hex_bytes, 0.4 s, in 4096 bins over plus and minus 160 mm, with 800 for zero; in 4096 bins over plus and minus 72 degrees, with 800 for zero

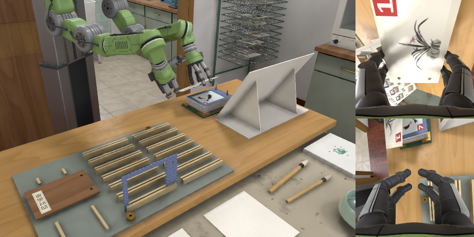R -25 491 1106, 22 86 45, 53 28 -80, 14, tips 19 -15 146, 18 15 147, -18 15 147, -18 -15 147. L 120 540 1311, 35 88 -33, -28 43 85, 119, tips 19 67 147, 18 -68 147, -18 -67 147, -18 67 148. Base. Camera 651, 1 49 87, 100 -2 0

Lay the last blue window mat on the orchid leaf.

509BD65817047617ADE3A80080080080080080080080080080080080076B7139855D98B46CC2CB800800800800800800800800800800800800800800800
